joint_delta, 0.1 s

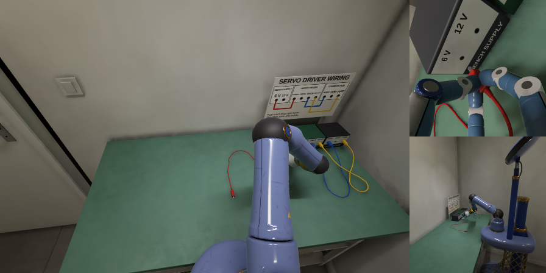R joints 10 61 -47 102 -58 -64 -125, 595 -322 58, 78 1 -62, -62 1 -78, 2, tips 0 -4 142, 11 4 145, -11 4 145. Torso joints 521. Base. Camera 22 141 751, 73 -9 -68, -12 -99 0

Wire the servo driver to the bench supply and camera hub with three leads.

R500503502485497508512515t500501500i466492474m534493474 B500500500
